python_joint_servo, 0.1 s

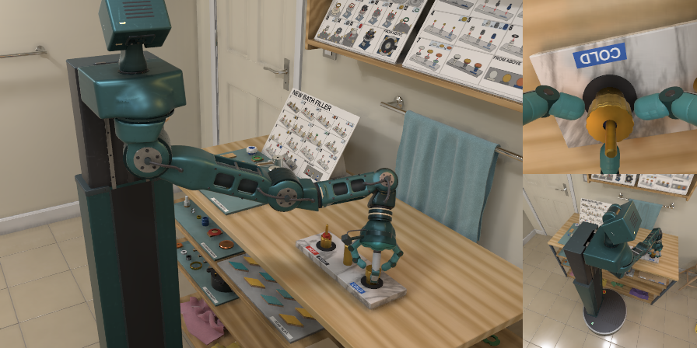R joints -70 63 35 -39 -109 -78, 333 500 53, 0 0 -100, -74 67 0, 48, tips 0 -33 136, 28 16 136, -28 16 136. Torso joints 558. Base. Camera 1197 -385 899, -77 48 -42, 52 85 1
arm.servo_j([-1.219, 1.093, 0.603, -0.683, -1.911, -1.356])
arm.gripper.move(0.048)
arm.move_thumb(0.000, -0.033, 0.136)
arm.move_index(0.028, 0.016, 0.136)
arm.move_middle(-0.028, 0.016, 0.136)
torso.move(0.558)
base.move(0.000, 0.000, 0.000)

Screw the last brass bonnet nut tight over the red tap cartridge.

arm.servo_j([-1.225, 1.046, 0.806, -0.732, -1.951, -1.564])
